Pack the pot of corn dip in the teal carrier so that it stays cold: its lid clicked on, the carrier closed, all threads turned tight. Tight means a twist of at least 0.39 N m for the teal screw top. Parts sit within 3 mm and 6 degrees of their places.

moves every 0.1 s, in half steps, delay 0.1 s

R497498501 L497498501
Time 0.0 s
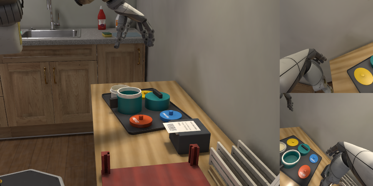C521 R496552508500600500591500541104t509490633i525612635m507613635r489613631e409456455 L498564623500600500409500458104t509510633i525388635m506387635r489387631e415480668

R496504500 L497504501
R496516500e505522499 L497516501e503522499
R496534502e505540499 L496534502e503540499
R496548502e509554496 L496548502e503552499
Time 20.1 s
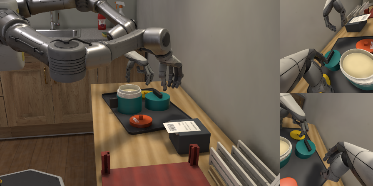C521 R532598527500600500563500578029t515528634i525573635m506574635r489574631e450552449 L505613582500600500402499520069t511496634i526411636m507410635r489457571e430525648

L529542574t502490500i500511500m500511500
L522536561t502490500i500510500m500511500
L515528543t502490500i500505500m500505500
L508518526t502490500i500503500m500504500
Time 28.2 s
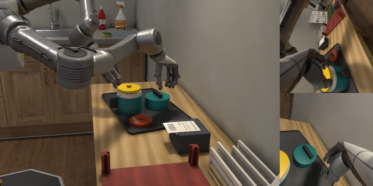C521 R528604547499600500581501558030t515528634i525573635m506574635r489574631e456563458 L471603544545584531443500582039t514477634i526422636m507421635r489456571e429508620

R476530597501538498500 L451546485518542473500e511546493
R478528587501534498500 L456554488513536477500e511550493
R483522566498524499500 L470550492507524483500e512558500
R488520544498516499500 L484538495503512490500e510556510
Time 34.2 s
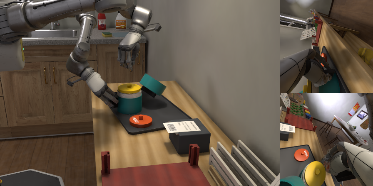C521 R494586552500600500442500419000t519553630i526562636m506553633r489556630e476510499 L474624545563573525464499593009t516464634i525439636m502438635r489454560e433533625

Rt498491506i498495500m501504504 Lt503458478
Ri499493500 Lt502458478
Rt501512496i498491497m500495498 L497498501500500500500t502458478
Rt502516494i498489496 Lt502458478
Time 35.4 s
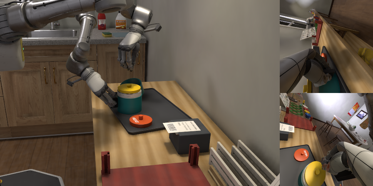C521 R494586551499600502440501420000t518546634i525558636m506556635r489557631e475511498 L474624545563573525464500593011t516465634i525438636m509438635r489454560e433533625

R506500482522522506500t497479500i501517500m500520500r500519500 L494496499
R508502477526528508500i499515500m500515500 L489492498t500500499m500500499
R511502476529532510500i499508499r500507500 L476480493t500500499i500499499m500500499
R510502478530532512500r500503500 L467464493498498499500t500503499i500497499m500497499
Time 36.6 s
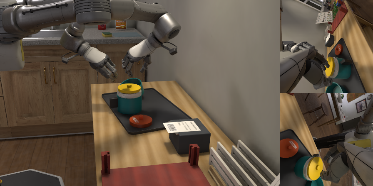C521 R500588541489583555405507471035t514525634i525577635m507577636r489577631e466518471 L475597563546582533424517563032t515474634i525425635m507425635r489457571e431521641

R498500499505504503500 L579508555484452500500
L586522547487454499500
L587528545490456497500
L582528545490458497500
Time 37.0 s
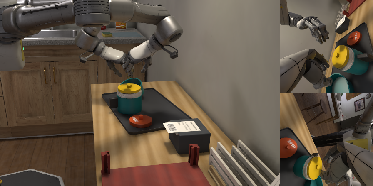C521 R501588541489582557404507472035t514525634i525577635m507577636r489577631e466519470 L493602573534586539408521533032t515474634i525425635m507425635r489457571e432528642

R497498501 L569530540493466496500e507548481
L554530534495474497500
L532528525
L514520515499496497500
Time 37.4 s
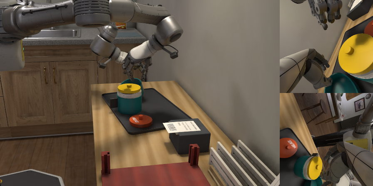C521 R501588541489582557404507472035t514525634i525577635m507577636r489577631e466519470 L502608579528587540404523518032t515474634i525425635m507425635r489457571e432536639

L503510506
hold
hold
hold
hold
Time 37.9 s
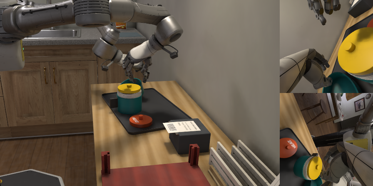C521 R501588541489582557404507472035t514525634i525577635m507577636r489577631e466519470 L503609580529587541404524518032t515474634i525425635m507425635r489457571e432537639

L504514509501498503500
L512530516501498505500t500497500m500502500
L513540521t501494500i500503501m500505500
L511540520t501494500m500505500
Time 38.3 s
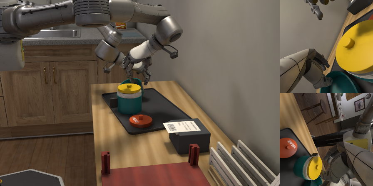C521 R501588541489582557404507472035t514525634i525577635m507577636r489577631e466519470 L505615582526587542404521517028t515471634i525426635m507427636r489457571e432540639

L508534518t501495500i500504500m500505500
L504524514t501495500i500506500m500505500
L502510508t501496500i500506500m500505500
L500502504t501495500i500506500m500506500
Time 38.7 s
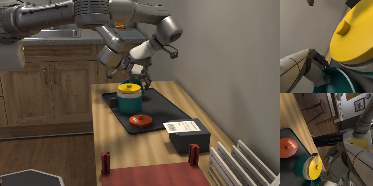C521 R501588541489582557404507472035t514525634i525577635m507577636r489577631e466519470 L507620585526587541404521517015t516464634i525432636m507434636r489457571e432543639

Lt501495500i500507500m500506500
Lt501496500i500506500m500506500
Lt501496500i500507500m500506500
Lt501496500i500507500m500505500
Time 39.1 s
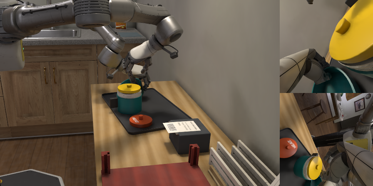C521 R501588541489582557404507472035t514525634i525577635m507577636r489577631e466519470 L507620585526587541404521517002t517459635i526440636m507441636r489457571e432543639

Lt501495500m500501499
Lt501492497i499505497m499505497
L496496502t503475489i497512494m499513493r500500497
L498480503t505462478i495519489m498520488
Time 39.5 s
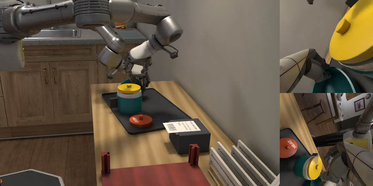C521 R501588541489582557404507472035t514525634i525577635m507577636r489577631e466519470 L507620585526587541404521517000t517457634i526443636m508443635r489457570e432543640

L497460505t506459476i494521489m498520488r500500497
L499444506t506459476i494522489m497520488r500500497e499474513
L498440508t505460477r500500497e498476515
L498450508t505460476r500500497e500478512
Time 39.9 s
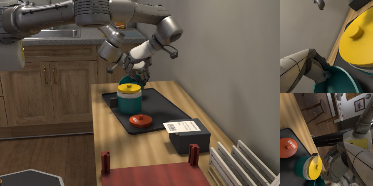C521 R501588541489582557404507472035t514525634i525577635m507577636r489577631e466519470 L507610586527587541404521517000t517456634i527443635m507444635r489457566e432538643

L497466505t505459476r500499497
L498482503t505459476r500499497
Lt505459476r500499497
L497496501t505459476
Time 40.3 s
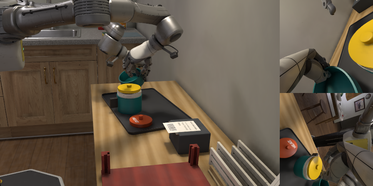C521 R501588541489582557404507472035t514525634i525577635m507577636r489577631e466519470 L508607587526587541404521517000t517456634i527443635m507444635r489455562e431535644

Lt505459476r500499498
Lt505459476
L495488504493502500500t505459476r500498499
L494476510486508501500t505459476
L492462518475512499500t505459476
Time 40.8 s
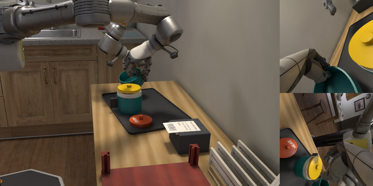C521 R501588540489582557404507472035t514525634i525577635m507577636r489577631e466519470 L507605587527588538404522517000t517456634i527443635m507444635r489454560e431534648

L491452525468516500500t505459476i493522489
L491446527461520500500t505459476
L490440529455524497500t505459476m498519489
L489438531455524495500t505459476
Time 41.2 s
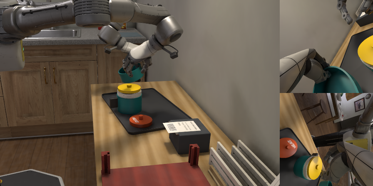C521 R501588541489582557404507472035t514525634i525577635m507577636r489577631e466519470 L506596591530594513407527524000t517456634i525443636m507444635r489453560e424533667

L489440531455524495500t505459476
L490446526454524492500t505459476
L491450525453524489500t505459476
L491454525454524487500t505459476
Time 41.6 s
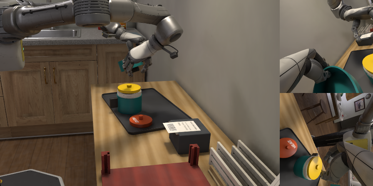C521 R501588541489582557404507472035t514525634i525577635m507577636r489577631e466519470 L505585594535591478413540529000t517456634i525443636m507444635r489453560e413536685

L492460521454524487500t505459476
L494468515457522487500t505459476e484438512
L497468517461516484500t505459476e501390487
L501468522459512483500t505459476e508410477
